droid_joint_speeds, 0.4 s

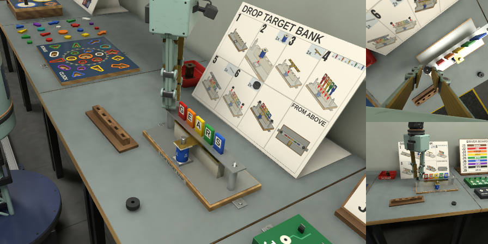R joints 54 36 110 0 34 168, 453 -580 107, 0 0 -100, -67 -74 0, 33. Torso joints 143. Base. Camera 81 -1218 506, 45 71 -54, 86 -51 6

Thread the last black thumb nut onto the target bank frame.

[0.05, -0.10, -0.06, 0.00, 0.15, -0.39, 0.77, 0.000, 0.000, 0.000, 0.000]
